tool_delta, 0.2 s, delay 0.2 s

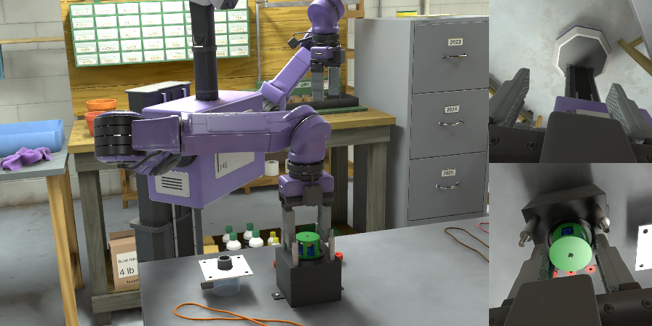R 102 432 1035, 0 100 0, -97 0 -23, 58. L 206 228 1512, 0 100 0, -51 0 -86, 94. Base. Camera 550, -1 26 97, 100 4 0

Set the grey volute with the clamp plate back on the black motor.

R479552448500500500494 L500500500 B500500500
